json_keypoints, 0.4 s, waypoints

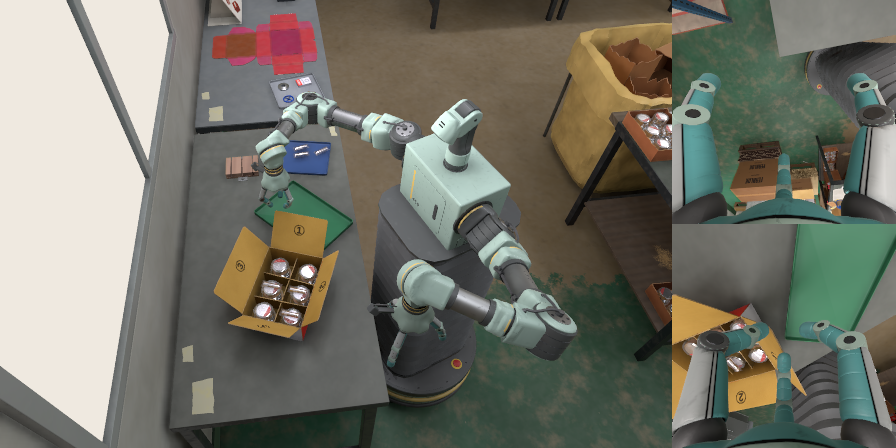R 447 -350 1052, 0 0 -100, -100 5 0, 41, tips 0 -28 146, 25 14 147, -25 15 146. L 383 343 1241, 0 0 -100, 0 -100 0, 142, tips 0 82 147, 71 -41 147, -71 -41 147. Base. Camera 773 745 2345, -28 -56 -78, -89 45 -1
{"right": {"points": [446.6, -350.7, 1172.0, 477.2, -351.8, 1052.1, 416.4, -348.7, 1051.9], "thumb": [0.0, -28.2, 146.3], "index": [24.7, 14.3, 146.5], "middle": [-24.6, 14.5, 146.4]}, "left": {"points": [383.0, 343.2, 1360.7, 383.0, 262.2, 1240.7, 383.0, 424.3, 1240.7], "thumb": [0.0, 82.0, 146.6], "index": [71.1, -41.0, 146.5], "middle": [-71.1, -41.0, 146.5]}, "base": [0.0, 0.0, 0.000]}

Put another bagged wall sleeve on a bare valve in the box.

{"right": {"points": [364.3, -481.7, 1154.7, 389.8, -497.2, 1034.5, 337.5, -465.5, 1034.9], "thumb": [0.0, -28.1, 146.3], "index": [25.2, 14.7, 146.3], "middle": [-24.5, 14.8, 146.3]}, "left": {"points": [382.9, 342.8, 1360.9, 382.9, 261.8, 1240.9, 382.8, 423.9, 1240.9]}, "base": [-0.1, -0.1, 0.000]}
